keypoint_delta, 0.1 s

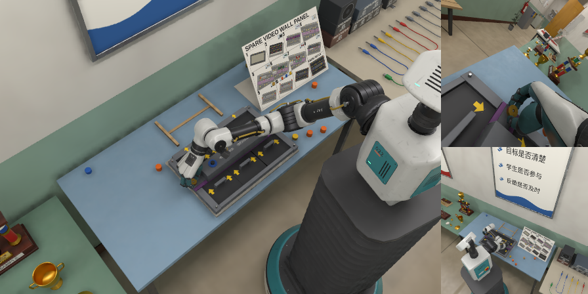R -110 1313 750, 1 100 0, -65 1 -76, 17, tips 13 31 124, 24 63 125, 6 64 125, -10 40 62, -21 40 56. Base. Camera 1367, -1 82 57, 100 1 0

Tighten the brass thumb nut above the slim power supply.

R500500499497499480505499518t505525491i497487496m500488495r500500497l500500499 B500500500
